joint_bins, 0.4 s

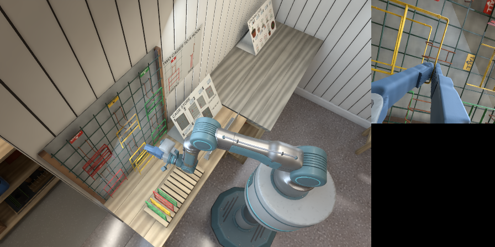R joints -18 79 99 6 -88 90, 710 197 270, 98 21 0, 0 0 100, 2. Torso joints 419. Base. Camera 254 536 1467, 27 -42 -87, -82 -57 2

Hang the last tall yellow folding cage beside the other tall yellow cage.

130 135 105 132 144 127 0 128 128 128 128
